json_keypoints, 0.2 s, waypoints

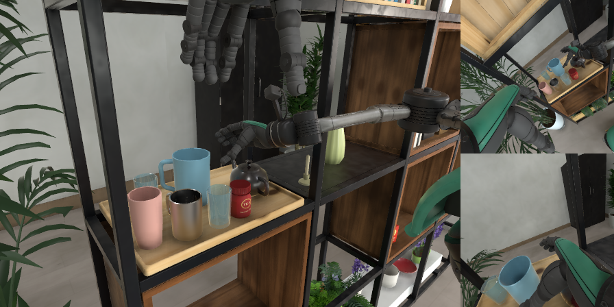R 586 156 180, 49 70 -52, 85 -51 12, 96, tips 15 -21 118, 21 116 118, 4 115 120, -13 116 117, -28 113 96. L 244 354 394, 0 0 -100, -100 0 0, 96, tips 15 12 123, 21 -106 124, 4 -106 125, -13 -107 122, -28 -104 102. Camera 1 565 429, 75 -56 -35, -60 -80 0
{"right": {"points": [526.9, 72.1, 242.2, 536.2, 185.4, 172.6, 635.2, 126.6, 186.6], "thumb": [14.7, -21.4, 117.7], "index": [20.7, 115.7, 118.5], "middle": [4.0, 115.3, 119.7], "ring": [-12.7, 116.3, 116.5], "little": [-28.4, 113.1, 95.9]}, "left": {"points": [244.4, 354.3, 513.8, 186.3, 354.1, 393.8, 302.3, 354.1, 393.8], "thumb": [15.0, 12.0, 123.1], "index": [21.1, -105.7, 124.2], "middle": [4.0, -106.2, 125.3], "ring": [-12.6, -106.9, 121.5], "little": [-28.1, -104.4, 102.2]}}

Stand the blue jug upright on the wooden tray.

{"right": {"points": [504.4, 52.8, 274.1, 513.3, 165.9, 204.2, 612.4, 107.3, 218.3], "thumb": [14.2, -21.6, 117.7], "middle": [4.1, 115.4, 119.7], "ring": [-12.6, 116.5, 116.4], "little": [-27.7, 113.3, 96.0]}, "left": {"points": [244.4, 354.8, 513.7, 186.4, 354.7, 393.7, 302.4, 354.7, 393.7]}}
